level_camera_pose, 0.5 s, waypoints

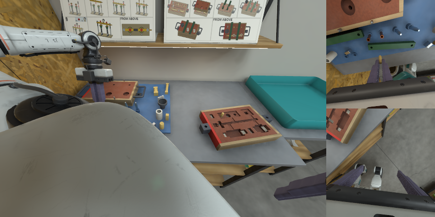R 303 301 -22, 0 100 0, 61 0 -79, 128. L -284 349 351, -5 92 -40, 99 1 -11, 11. Base. Head 52 46. Camera 468, 0 71 70, 100 0 0
R576575245500600500561500421128 L429587338495592460599501489011 B500500500 E500500

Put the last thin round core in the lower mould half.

L479586339509591461598500521000
